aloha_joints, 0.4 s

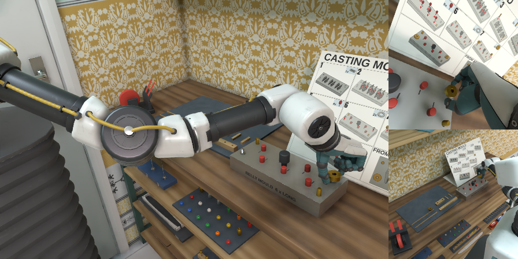R joints 36 51 50 47 -55 -10, 500 -690 65, 5 -1 -100, 93 -37 5, 18, tips 15 25 124, 15 71 126, 6 44 72, -10 40 66, -21 40 59. Torso joints 332. Base. Camera -99 -854 522, 63 61 -48, 65 -75 -10
[0.623, 0.884, 0.881, 0.819, -0.959, -0.170, 0.19, 0.015, 0.025, 0.124, 0.015, 0.071, 0.126, 0.006, 0.044, 0.072, -0.010, 0.040, 0.066, -0.021, 0.040, 0.059, 0.332, 0.000, 0.000, 0.000]

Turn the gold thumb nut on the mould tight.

[0.626, 0.883, 0.877, 0.818, -0.958, -0.172, 0.07, -0.004, 0.033, 0.124, 0.033, 0.063, 0.126, 0.006, 0.044, 0.072, -0.010, 0.040, 0.066, -0.021, 0.040, 0.059, 0.332, 0.000, 0.000, 0.000]
